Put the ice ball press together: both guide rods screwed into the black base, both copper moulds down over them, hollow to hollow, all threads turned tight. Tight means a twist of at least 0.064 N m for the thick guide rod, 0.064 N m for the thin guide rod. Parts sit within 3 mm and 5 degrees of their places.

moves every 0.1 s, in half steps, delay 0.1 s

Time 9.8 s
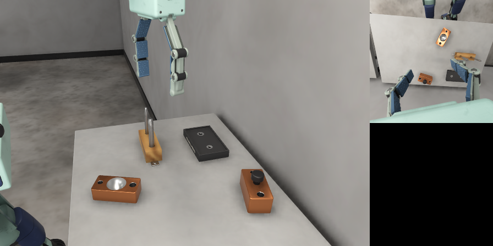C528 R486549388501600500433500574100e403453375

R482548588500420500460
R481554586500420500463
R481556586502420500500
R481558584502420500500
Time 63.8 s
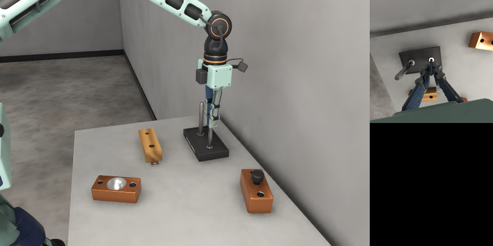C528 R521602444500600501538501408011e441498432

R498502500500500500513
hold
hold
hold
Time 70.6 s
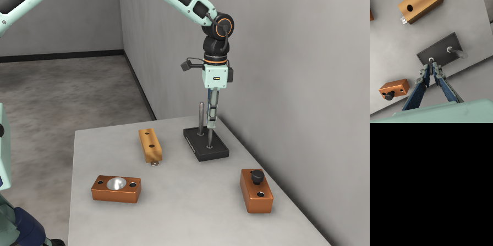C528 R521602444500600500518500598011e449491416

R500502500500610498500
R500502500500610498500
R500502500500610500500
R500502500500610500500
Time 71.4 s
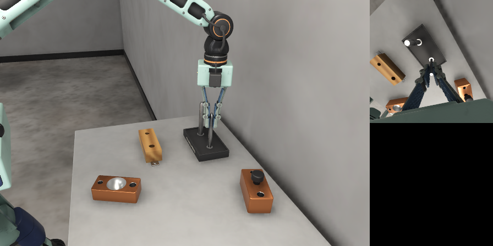C528 R521603444500600501597500474011e444495427

R500502502498610500500
R498502500498598500500
R498502500500582498500
R500502500500550500500
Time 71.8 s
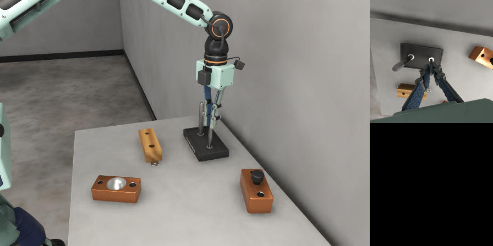C528 R521603444500600501552501414011e441497432

hold
hold
hold
R500502502500500500513
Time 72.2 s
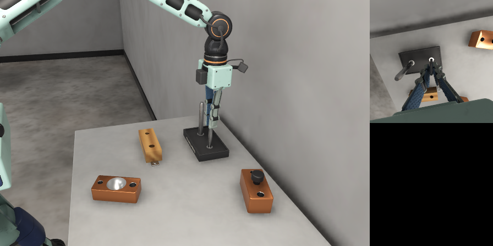C528 R521603444500600501538501408011e441498432

hold
R500500500
hold
R500500500500480500500
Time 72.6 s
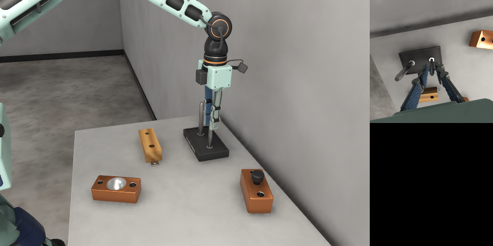C528 R521603444500600501538501408024e441498432

R500500500500448500500
R500500500500418500500e506492489
R500500498500402500500
R500500500500394500500
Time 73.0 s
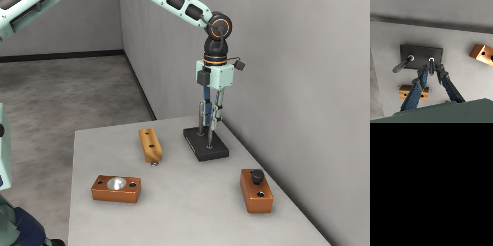C528 R521603444500600500575500433024e442496430

R502498500500390500500
R500498500500388500500
R500500500500390500500
R500500500500390500500
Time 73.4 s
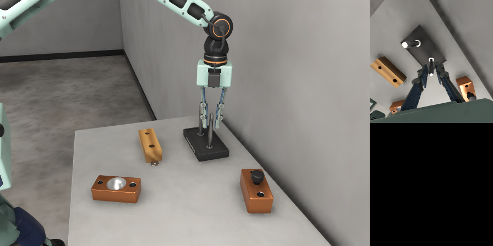C528 R521603444500600500600500510024e445493424

R500500500500390500500
R500500500500388500500
R500498500500390500500
R500500500500390502500
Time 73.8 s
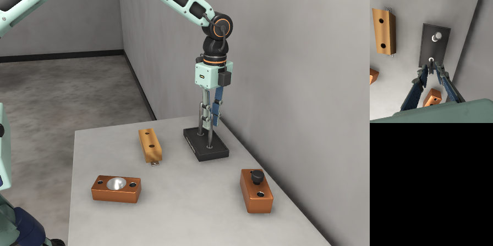C528 R521603444501600500561499579024e448491418

R500500500500388502500
R500500500500390500500
R500498500500392500500
R500500500500390500500
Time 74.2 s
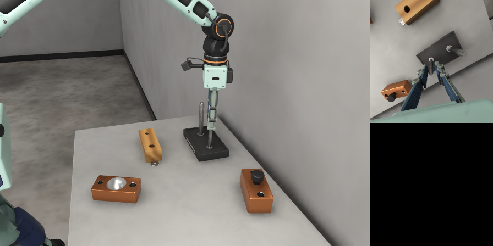C528 R521603444501600500482500598024e451490412

R500500500500388500500
R500500500500388500500
R500500500500390502500
R500500500500390502500
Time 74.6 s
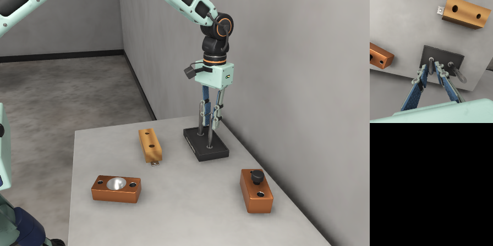C528 R521602444501600500415501553024e454490406

R500500500500390500500
R500500500500388500500
R500500498500390500500
R502500500500390500500
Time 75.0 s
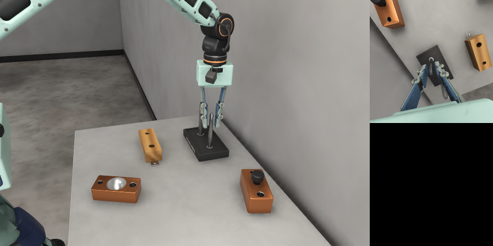C528 R521602444500600500404500473024e457491400

R500500500500390500500
R500502500500388500500
R500502500500390500500
R500500500500390500500
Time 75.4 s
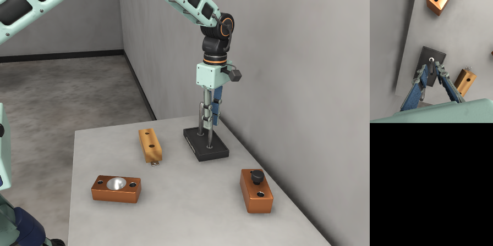C528 R521603444501600500455500411024e460493394

R500500500500390500500
R500500500500394502500
R500500500500406502500
R500500500500434500500
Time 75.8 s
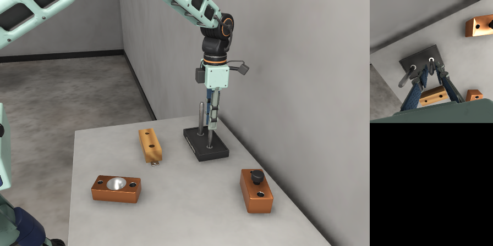C528 R521602444500600500532500405024e463496389

R498500500500468500500
hold
R500500500
R500500500502502500476
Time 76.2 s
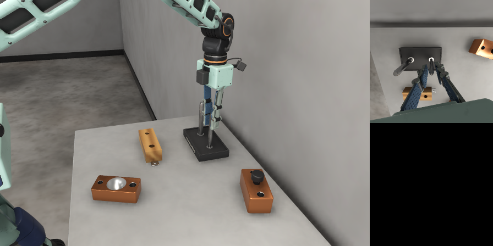C528 R521602444500600500552500414024e464496388

hold
R500500500500500500500
hold
hold
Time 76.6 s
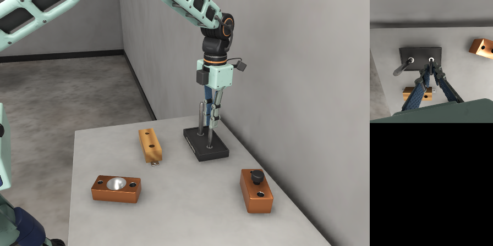C528 R521602444500600500551500414012e464496388

hold
R500500500500518500500
R500500500500552500500
R500500500500582500500
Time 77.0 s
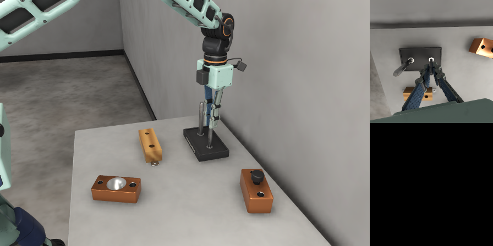C528 R521602444500600501542500409011e463495389

R500500500500600500500
R500500500500606500500
R500500500498610500500
R500500502498612500500
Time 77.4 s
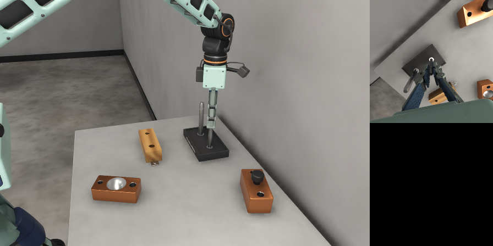C528 R521602444500600501470501405011e460493394

R500500500498612500500
R500500500500610500500
R500502500500610500500
R500502500498610500500
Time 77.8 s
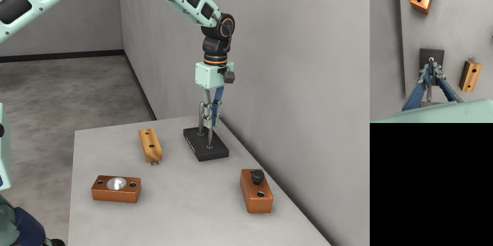C528 R521602444500600501409501458011e457491400

R500502502498612500500
R500502500498610500500
R500502500500610500500
R500502500500612500500
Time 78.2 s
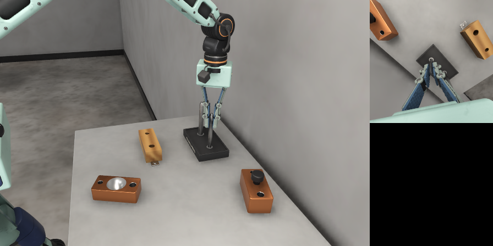C528 R521603444500600501408500539011e454490406

R500502502498610500500
R500502502498610500500
R500502500500612500500
R500502500500612498500
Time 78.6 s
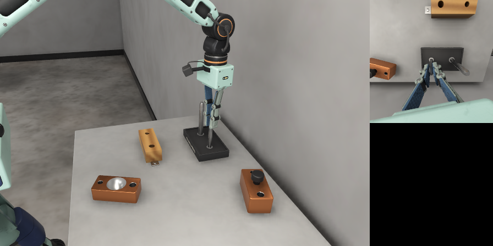C528 R521603444500600500467499594011e451490412

R500502502500610498500
R500502502500610500500
R500502502500610500500
R500502500500612500500
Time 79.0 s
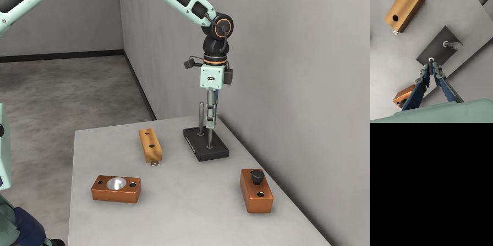C528 R521603444500600501547499588011e448491418

R500502500500610500500
R500502502498612500500
R500502502498610500500
R500502502500610500500
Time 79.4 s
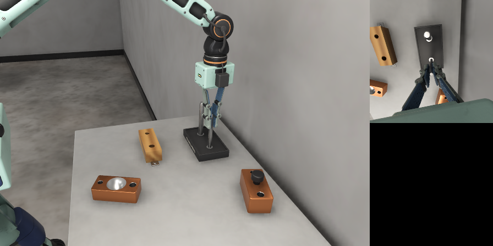C528 R521603444500600500597500525011e445493424

R500502500500612500500
R500502500500610500500
R498502502498610500500
R498502502498604500500
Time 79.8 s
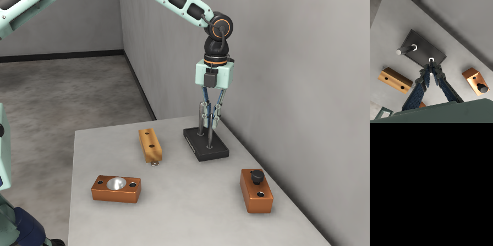C528 R521603444500600501584500446011e443496429

R498502500500594500500
R498502500500568500500e490514520
R498502500500534500500
hold
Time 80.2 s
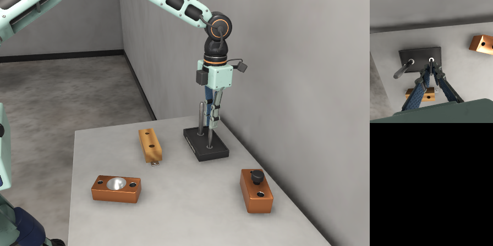C528 R521603444500600501539500408011e441498433

hold
R498502500500498500515
hold
hold
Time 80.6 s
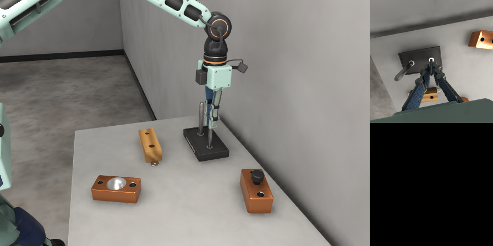C528 R521603444501600501538500408014e441498433

R502500500
R502498500
R502488500
R500474500500500500540
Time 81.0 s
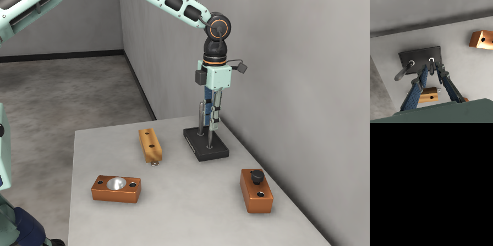C528 R521603444501600501539500408026e441498433

R500452500500500500540
R495436497498498502540
R477434480500478502540
R453450461500454500540
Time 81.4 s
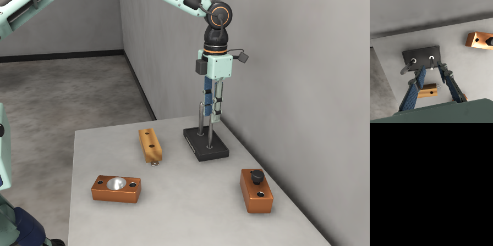C528 R520592444500600500541500409052e437491430

R429474445500430500500
R420500439500412500500
R417516438498404500500
R417520436498404500500
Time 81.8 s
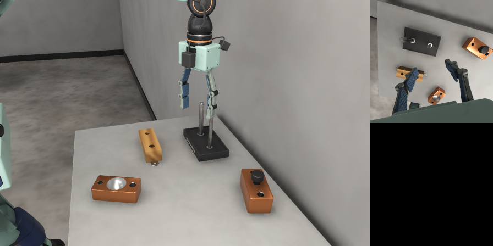C528 R505588432501600501583500444085e427474420

R417524436498402502500
R419528437498404502500
R420532439498404502500
R418534440498402502500
